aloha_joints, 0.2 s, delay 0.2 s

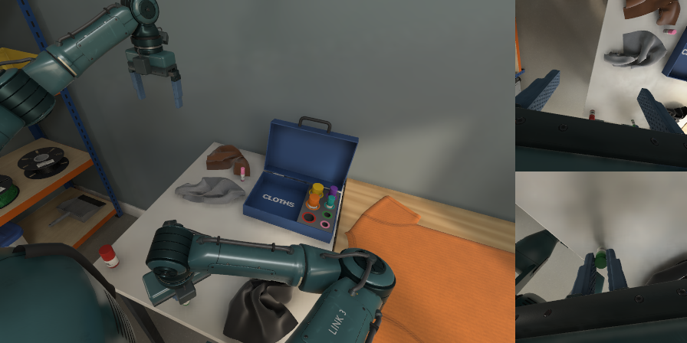R joints 70 24 -88 136 65 -93 55, 262 -22 56, 11 14 -98, 81 -58 1, 16. L joints 103 21 -71 44 82 -115 24, 595 229 309, 0 0 -100, 0 -100 0, 110. Torso joints 363. Base. Camera 78 -235 605, 73 24 -64, 35 -93 5
[1.803, 0.362, -1.246, 0.774, 1.430, -2.010, 0.416, 1.00, 1.224, 0.418, -1.528, 2.371, 1.127, -1.629, 0.954, 0.14, 0.363, 0.000, 0.000, 0.000]

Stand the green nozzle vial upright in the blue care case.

[1.802, 0.363, -1.246, 0.774, 1.430, -2.010, 0.416, 1.00, 1.261, 0.408, -1.473, 2.385, 1.201, -1.662, 0.969, 0.11, 0.363, 0.000, 0.000, 0.000]
